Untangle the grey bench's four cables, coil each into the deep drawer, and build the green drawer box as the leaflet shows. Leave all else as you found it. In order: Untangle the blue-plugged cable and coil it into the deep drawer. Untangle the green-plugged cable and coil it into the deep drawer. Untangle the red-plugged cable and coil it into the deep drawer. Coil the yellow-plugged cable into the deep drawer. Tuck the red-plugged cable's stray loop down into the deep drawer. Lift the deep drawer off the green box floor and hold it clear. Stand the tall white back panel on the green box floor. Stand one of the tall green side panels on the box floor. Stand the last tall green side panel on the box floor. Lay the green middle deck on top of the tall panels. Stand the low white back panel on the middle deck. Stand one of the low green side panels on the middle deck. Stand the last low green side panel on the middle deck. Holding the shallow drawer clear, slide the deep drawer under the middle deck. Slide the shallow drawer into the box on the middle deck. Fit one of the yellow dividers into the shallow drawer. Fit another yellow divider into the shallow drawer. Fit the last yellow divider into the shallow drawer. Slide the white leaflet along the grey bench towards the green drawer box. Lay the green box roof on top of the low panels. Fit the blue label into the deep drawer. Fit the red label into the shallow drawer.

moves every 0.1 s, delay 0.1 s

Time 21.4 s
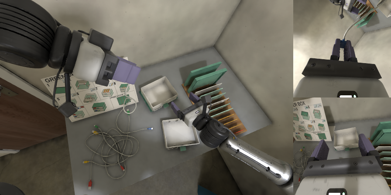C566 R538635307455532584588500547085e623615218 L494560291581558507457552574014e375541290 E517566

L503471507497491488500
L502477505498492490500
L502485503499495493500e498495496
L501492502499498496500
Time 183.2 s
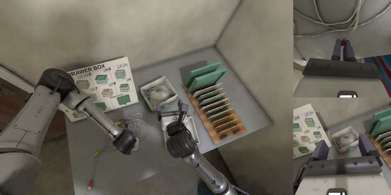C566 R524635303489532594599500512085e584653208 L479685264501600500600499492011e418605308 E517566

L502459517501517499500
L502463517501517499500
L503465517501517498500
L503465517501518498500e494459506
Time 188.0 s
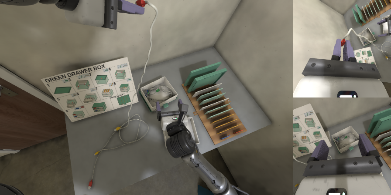C566 R524636303489532594599500512085e584653207 L497537313566555551484576438011e385523288 E517566

L506474506517507499500e500496497
L506473506517507500500
L505473505517507500500
L505473505517507500500
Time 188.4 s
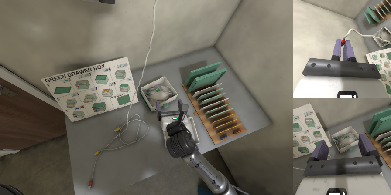C566 R524636303489532594599500512085e584653207 L499525315572541556479590461011e386520287 E517566

L505473505517507500500
L506473504517507500500
L506474504517507499500
L506473505517507499500e501497499
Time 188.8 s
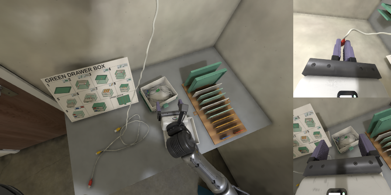C566 R524636303489532594599500512085e584653208 L502513317578527556476596488011e386520287 E517566

L505473504517507500500
L505473504517507500500
L506474504516507500500
L506473504516507500500
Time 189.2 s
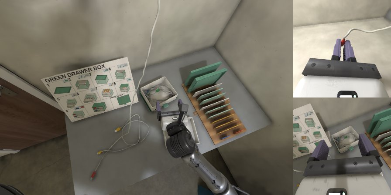C566 R524636303489532594599500512085e584653207 L504501319584512553476596516011e387519287 E517566

L505473504517507500500
L504473504517507500500
L505472503517506500500e506493499
L505469502518506501500
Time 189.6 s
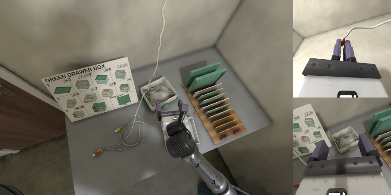C566 R524636303489532594599500512085e584653207 L507489321589500545478588542011e390518288 E517566

L504467502518505502500
L502465503517503502500
L502463502518501503500
L501462501518499504500
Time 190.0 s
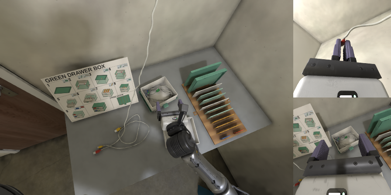C566 R524636303489532594599500512085e584653207 L508475322593492537480573565011e394514288 E517566

L500463501516497504500e515489499
L499470501512497503500e512489497
L499478500508498502500
L500490500504499501500
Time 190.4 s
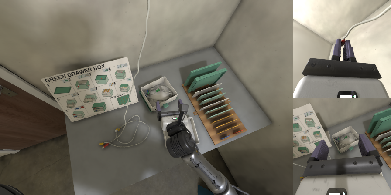C566 R524636303489532594599500512085e584653207 L508460322592489537474555579011e400511289 E517566

L500497500
hold
hold
hold
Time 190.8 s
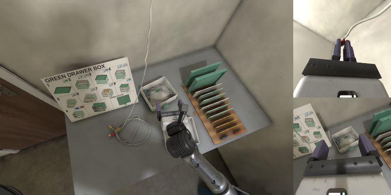C566 R524636303489532594599500512085e584653208 L508457322592488538473552581011e402510289 E517566

hold
hold
hold
hold
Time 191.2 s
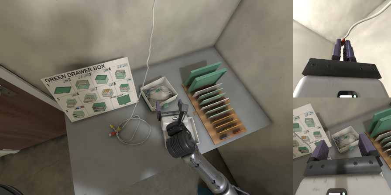C566 R524636303489532594599500512085e584652208 L508457322592488538473552581011e402510289 E517566

hold
hold
hold
hold
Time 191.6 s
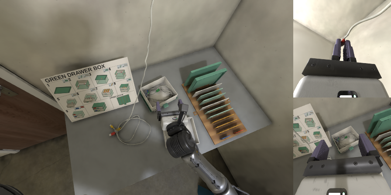C566 R524636303489532594599500512085e584652208 L508457322592488538473552581011e402510289 E517566

hold
hold
hold
hold
